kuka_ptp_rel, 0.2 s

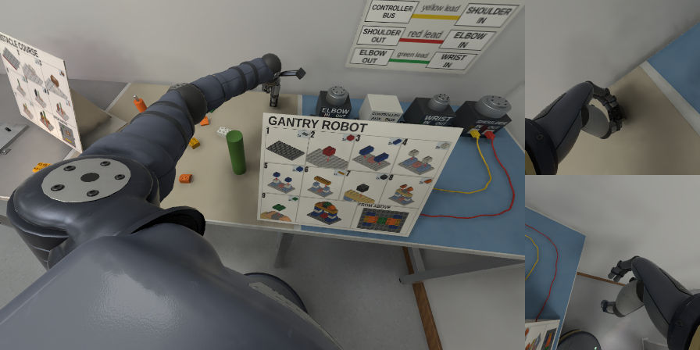R joints 132 38 -114 105 96 -114 132, 485 -259 327, -2 -1 -100, 20 -98 1, 46, tips 15 16 124, 23 77 125, 6 77 126, -10 40 66, -22 39 60. L joints 66 40 -65 50 44 -58 48, 720 442 28, 0 0 -100, -85 -52 0, 25, tips 15 -26 124, 25 -66 126, 6 -67 125, -10 -41 58, -21 -40 53. Torso joints 721. Base. Head 37 56. Camera 107 42 557, 44 33 -83, 60 -80 0

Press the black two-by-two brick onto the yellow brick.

R: PTP_REL {A1 0.16, A2 -0.06, A3 0.10, A4 0.05, A5 0.16, A6 -0.15, A7 0.07}
L: PTP_REL {A1 0.36, A2 7.24, A3 -2.06, A4 11.95, A5 1.50, A6 -3.93, A7 4.27}
L: GRIP(10.3)
SET_torso({t1 -0.9})
